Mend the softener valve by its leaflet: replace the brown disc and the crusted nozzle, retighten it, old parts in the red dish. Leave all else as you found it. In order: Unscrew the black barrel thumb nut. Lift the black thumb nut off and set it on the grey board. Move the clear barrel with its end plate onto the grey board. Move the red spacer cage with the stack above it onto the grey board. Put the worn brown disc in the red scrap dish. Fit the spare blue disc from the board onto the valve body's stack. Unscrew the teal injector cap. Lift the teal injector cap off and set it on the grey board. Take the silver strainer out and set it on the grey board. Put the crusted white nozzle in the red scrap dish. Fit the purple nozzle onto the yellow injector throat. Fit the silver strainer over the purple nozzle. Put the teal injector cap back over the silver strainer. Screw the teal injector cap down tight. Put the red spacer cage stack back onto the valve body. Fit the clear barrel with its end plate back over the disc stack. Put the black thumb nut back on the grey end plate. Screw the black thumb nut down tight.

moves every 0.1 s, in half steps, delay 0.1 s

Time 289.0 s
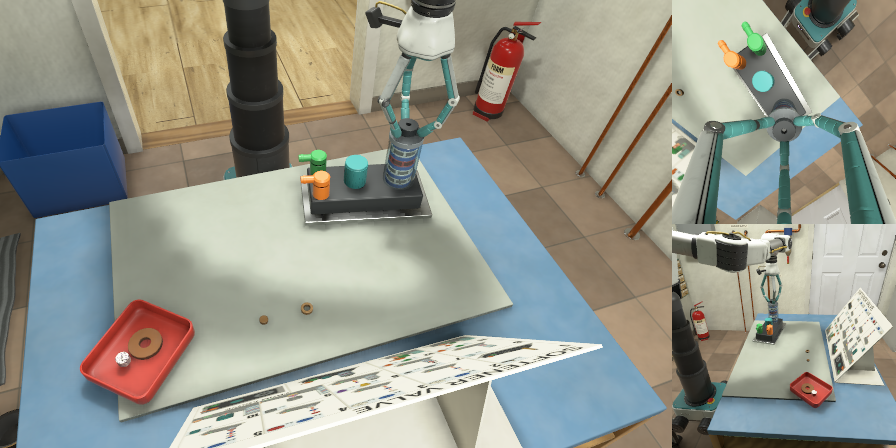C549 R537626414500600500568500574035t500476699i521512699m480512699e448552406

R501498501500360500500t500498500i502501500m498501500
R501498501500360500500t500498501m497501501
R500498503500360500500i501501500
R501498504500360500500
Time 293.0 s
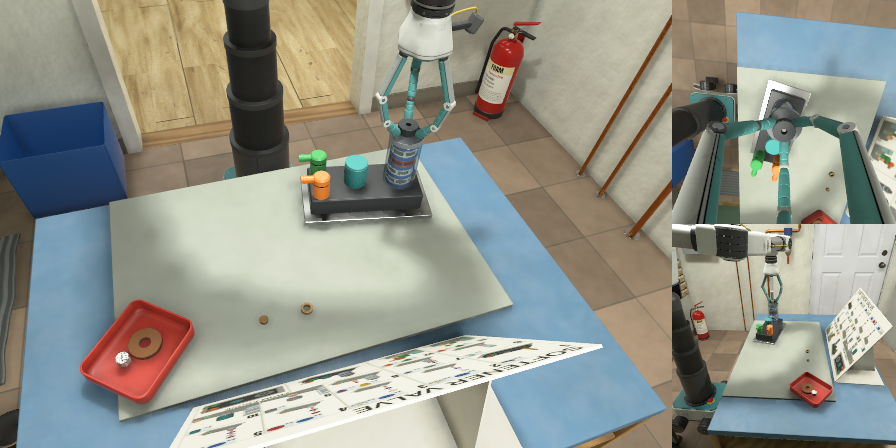C549 R537626414500600500459500409028t500480699i518510699m483510699e448545405

R501498501500640500500t500512496i484493494m515490494
R501498501500640500500t500514496i482491494m518490494
R501498501500640500500t500515495i481491493m519489493
R501496501500642500500
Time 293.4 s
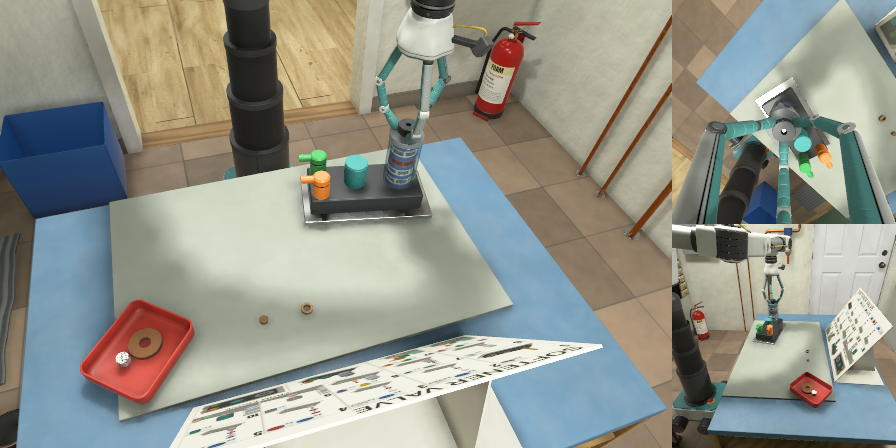C549 R537626414500600500408500460028t500480699i518510698m482510699e448547405

R501496501500642500500
R501496501500642500500t500512497i484492495m516490494
R501496501499640501500t500509497i488494496m513492495
R501498501499640501500
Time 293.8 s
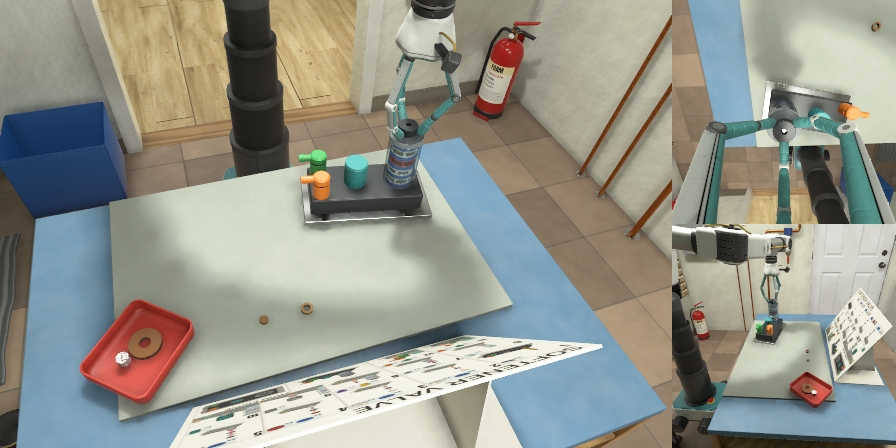C549 R537626414500600500414500552028t500480698i518511699m482510699e448548405

R501498501499640501500t500509498
R500498503499642499500
R500496503499642499500
R500496503499642499500
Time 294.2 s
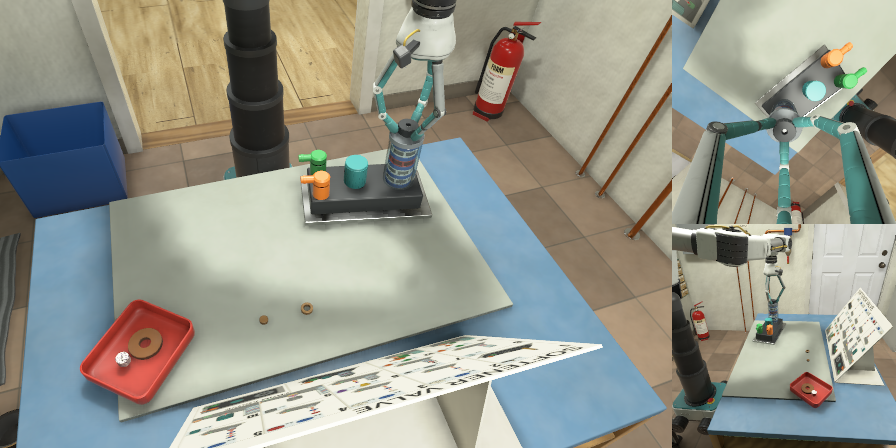C549 R537626414500600500472500596028t500480699i518511699m483511699e448549405

R500498503500640500500
R500498503500640500500e501520504
R500498503500642500500i485495496m512490496
R500498503500642500500t500510497i484495495m512489495
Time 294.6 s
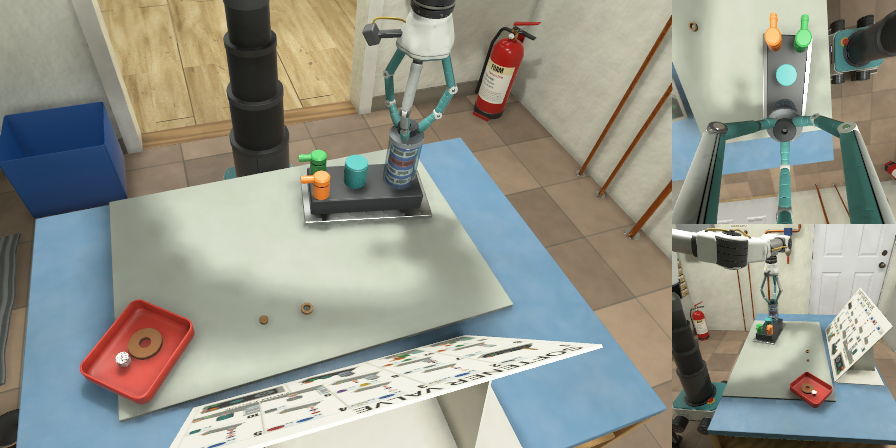C549 R537626414500600500562500578028t500480699i520509699m484512699e448552406

R500496503500634500500t500512496i480495494m513486494
R501498504500594500500t500513496i477495493m514484494
R501498504500550500500t500514495i475497492m513482493
Ri474499492m512479493
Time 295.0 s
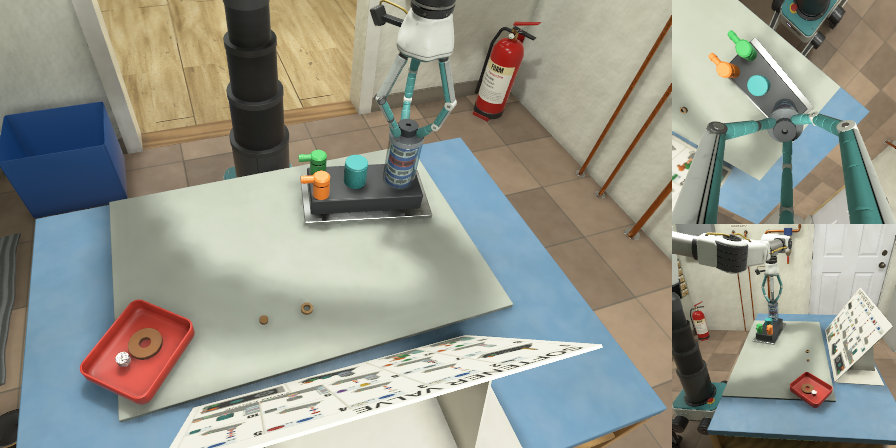C549 R536626414500600500592500539028t500480699i520505698m486515698e448554406

Ri475502493m511477493
hold
Rt500511497i484497495m511487495
Rt500504499i493501499m503494499
R501496501500504500500t500499500i500501500m499500500
Rt500499500i500501500m498500500
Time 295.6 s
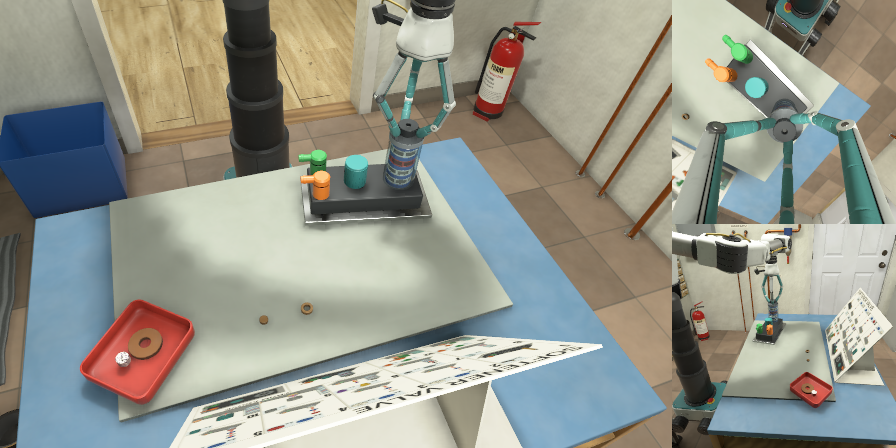C549 R537626414500600500593500537031t500479699i522505699m486516699e448554406

R503494503500504500500t500498500i501502500m498500500
R501478504t500498500i501502500m497500500
R497456506500500500500t500494500i504505500m494502500
R484442515500492500500t500489500i508509500m488503500
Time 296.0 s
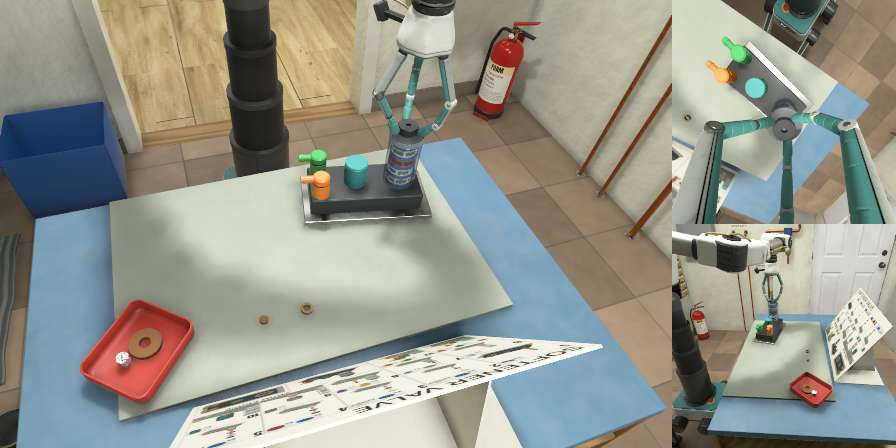C549 R537623414500600500593500536036t500476699i524508699m482517699e448553406

R465438527500484500500t500484501i512512501m484505501
R444444540499472501500t500482501i514512501m482506501
R430452551500462500500
R421462556500458500500m493502500
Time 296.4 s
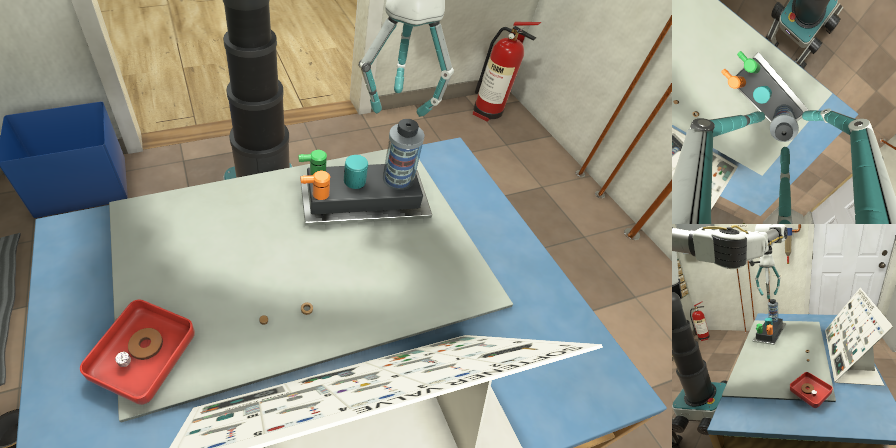C549 R526613421501600499586500552077t500455700i539522700m462523700e441548403

R422468558501460501500i502502500
R432478551500470503500
R447484540500480503500
R468492525
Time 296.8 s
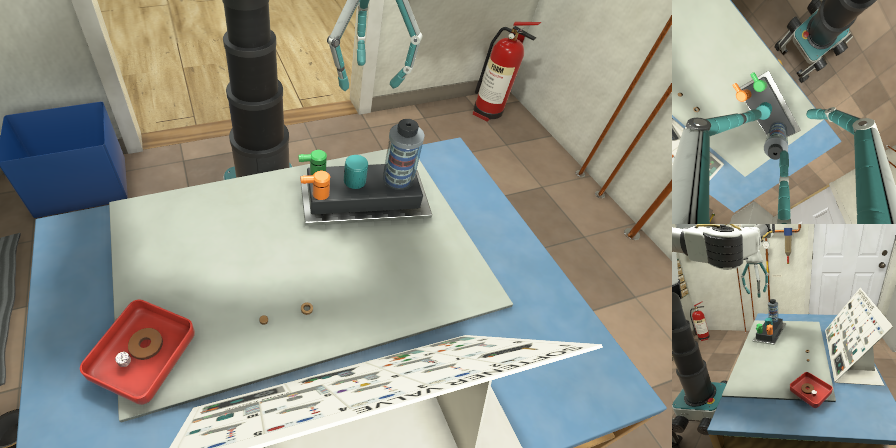C549 R516609428501600499576500565079t500454700i540523700m460523700e432547400

hold
hold
hold
hold
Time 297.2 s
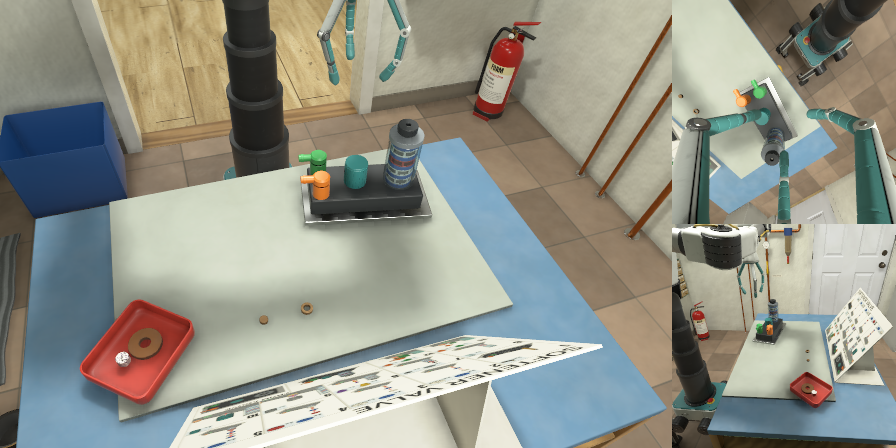C549 R514609430500600499575500566079t500454700i540523700m460523700e431547400

hold
R501498504
hold
hold
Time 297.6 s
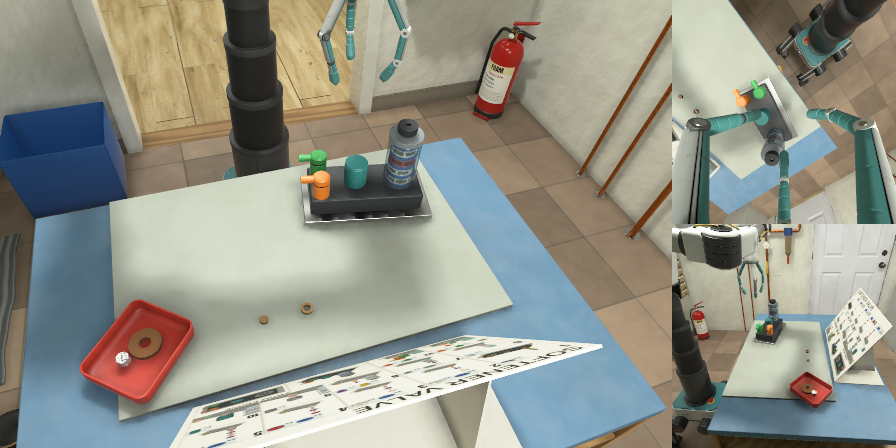C549 R514609430500600500575500566079t500454700i540523700m460523700e431547400

hold
hold
hold
hold
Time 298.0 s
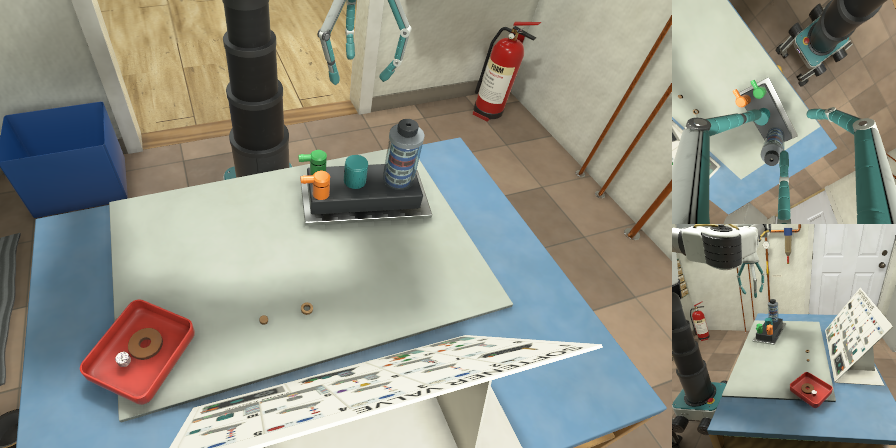C549 R514609430500600500575500566079t500454700i540523700m460523700e431547400

done
